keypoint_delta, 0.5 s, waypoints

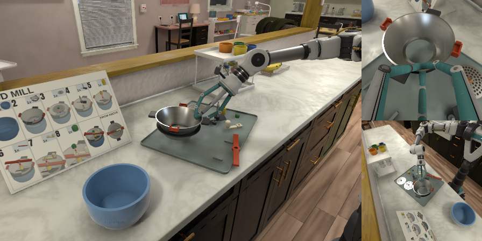R 72 416 786, -68 71 -18, 13 35 93, 0, tips 0 -3 198, 4 2 199, -5 5 199. Base. Camera 504, 1 48 88, 100 -2 0

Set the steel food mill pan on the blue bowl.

R501421500492481451505519548t500527486i464479477m536477478
